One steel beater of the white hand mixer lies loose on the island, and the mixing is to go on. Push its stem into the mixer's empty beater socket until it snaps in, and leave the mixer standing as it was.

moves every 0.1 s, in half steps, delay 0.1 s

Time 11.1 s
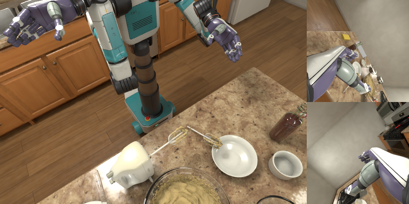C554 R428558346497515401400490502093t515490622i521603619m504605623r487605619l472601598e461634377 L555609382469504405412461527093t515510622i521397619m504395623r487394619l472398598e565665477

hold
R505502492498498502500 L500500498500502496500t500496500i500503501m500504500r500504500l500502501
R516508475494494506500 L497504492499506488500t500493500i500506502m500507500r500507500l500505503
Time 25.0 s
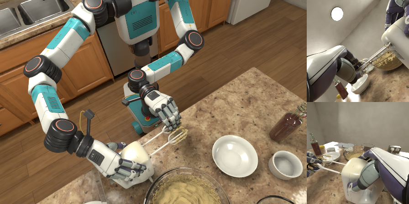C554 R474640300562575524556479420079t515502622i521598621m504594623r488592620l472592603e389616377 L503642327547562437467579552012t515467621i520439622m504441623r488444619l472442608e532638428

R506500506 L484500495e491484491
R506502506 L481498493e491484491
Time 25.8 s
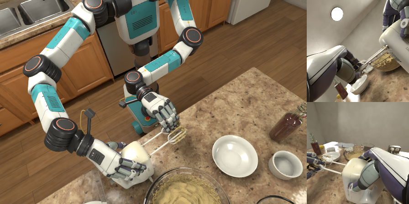C554 R474639301561575524556480420079t512502622i520598621m503594623r487591619l472592603e388615377 L501642325548562438467579552012t509468621i520440622m503442622r488444619l470443608e531632425

hold
Rt504532497m502488500r500497500 L486498497
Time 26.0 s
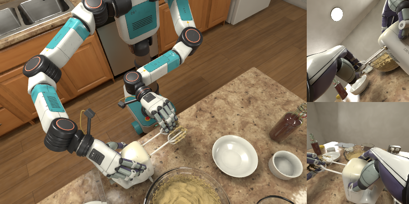C554 R474639301561575524556480420079t512502622i520598621m503594623r487592619l472592603e388615377 L500642325548562438467578552012t509468621i520439622m503442622r488444619l470443608e530632425

hold
R510502505 L488498499
R506502504t505532496r500499500 L492498503
R504502502 L496498504
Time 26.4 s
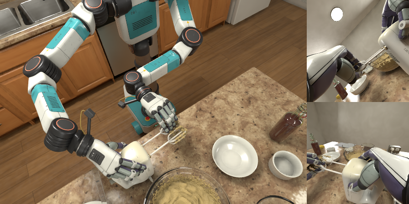C554 R474639301561575524556480420079t512502622i520598621m503594623r487591619l472592603e388615377 L500642325548562438467578552012t510468621i520439622m503442622r488444619l470443608e530632425

R502502500 L500498506
R500502498 L505498508
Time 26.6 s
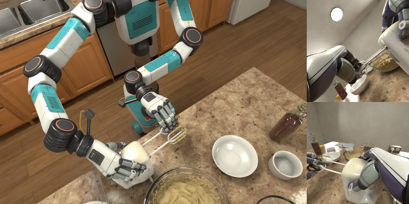C554 R474639300561575524557480420079t514502622i521598621m504594623r487591619l472592603e389616377 L500642325547562437467578553012t510468621i520439622m504442622r488444619l471443608e531632425

R498502498 L507498508
R498500498 L508498505
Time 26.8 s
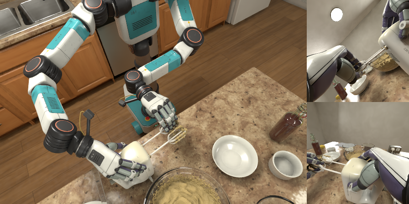C554 R474640300561575525557480420079t515502622i522598621m504594623r487591619l472592603e389616377 L500642326547562437467578553012t511468621i520439622m504442622r488445619l471443608e532633425

Rr500501500 Lt505472487l499500500
Lt504472487l501500500
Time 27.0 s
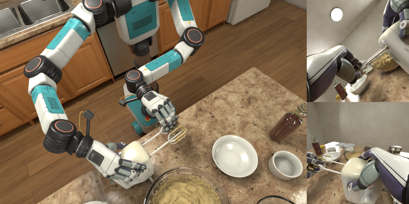C554 R474640300561575525557480421079t516502622i522598621m505594623r487591619l472592603e389616377 L501642326547562437468578553012t512468621i520439622m504442622r488445619l472443607e532633425

hold
Ri498489502r501498500 L504500504
R500498502500500500500 L500498502
Lt503472488l500501500
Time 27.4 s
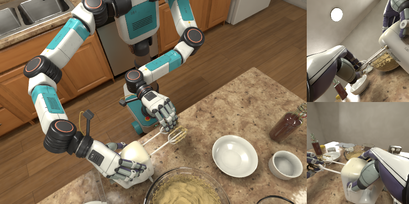C554 R474640300561575525557479421079t516502622i522598621m505594623r487592619l472592603e389616377 L501642326547562437468578553012t512468621i520439622m504442622r488445619l472443607e532633425

Rr500501500
hold
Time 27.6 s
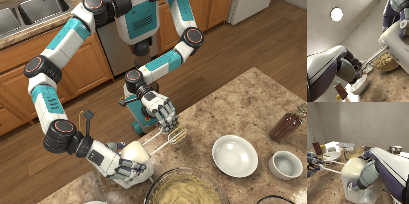C554 R474640300561575525558480421079t516503622i522599621m504594623r488591619l472592603e389616377 L501642326547562437467578553012t512468621i520439622m504442622r488445619l472443607e532633425

R500498502500500500500 L500498502t502473488l501500500
Rt501531496r500499500
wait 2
Rt501522499i499492502m501491500 Lt501480492i500511497m501505498r500502499l501501500
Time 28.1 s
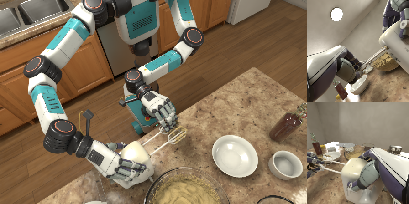C554 R474640300561575525558480421080t515502622i522599620m504595623r487591619l472592603e389616377 L501642326547562437467578553013t512468621i521438623m504442622r488444619l472443607e532633425

Rt500506500i500498501m500498500r500500501 Lt500494498i500503499m500501499r500501500l501500500
Rt500499500i500501500m500501500r500501500 Lt500501500i500499500m500499500r500499500l500499500
Rl500501500
Rm500501500r500501500 Lt500501500i500499500m500498500r500499500l500499500
Rt501500500i500501500m500501500r500502500l500502499 Lr500499500l500498500
Rt500497500i500503499m500503500r500504500l500503499 Lt500503500i500497500m500496500r500496500l500496500
